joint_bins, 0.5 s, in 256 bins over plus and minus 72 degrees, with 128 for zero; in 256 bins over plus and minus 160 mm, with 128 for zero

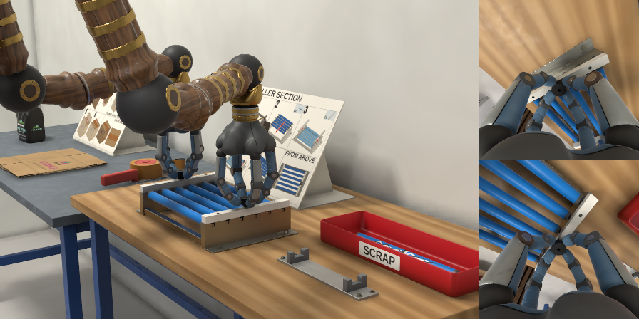R joints 8 18 -44 83 12 -96 137, 593 0 98, -1 0 -100, -20 -98 0, 27, tips 0 -24 179, 23 0 178, 0 22 177, -23 -1 177. L joints 19 8 -11 92 2 -99 -173, 592 316 98, 0 0 -100, 97 24 0, 26, tips 0 23 178, 23 0 178, 0 -23 178, -23 0 178. Torso joints 668. Base. Camera -309 -1431 582, 51 83 -23, 85 -53 -2

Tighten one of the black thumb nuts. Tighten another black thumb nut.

129 128 126 128 128 128 117 38 128 119 132 138 128 133 129 138 132 118 129 132 127 128 129 128 128 128 139 37 128 135 131 139 126 133 128 118 133 117 129 133 128 128 128 128
